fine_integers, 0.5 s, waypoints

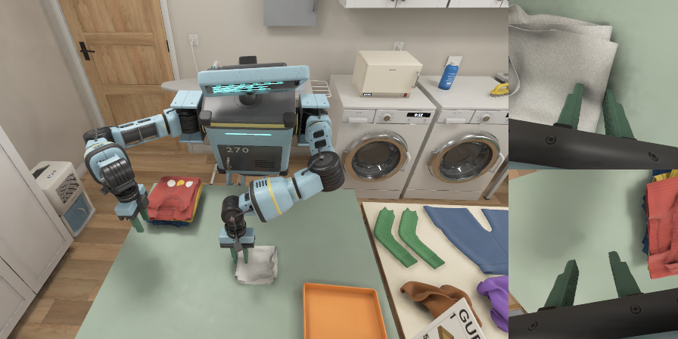R 486 -321 155, 1 9 -100, -100 1 0, 40. L 509 -3 16, 17 10 -98, -1 -99 -10, 26. Base. Camera 1082 93 869, -78 -6 -62, -7 100 -1
48584,-32149,15455,-21678,21785,922,4047,50870,-335,1561,-30303,330,-2543,2612,0,0,0

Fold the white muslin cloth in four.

48630,-32133,15481,-21681,21785,919,4047,50892,415,1359,-29845,397,-2501,1370,-1,-4,2
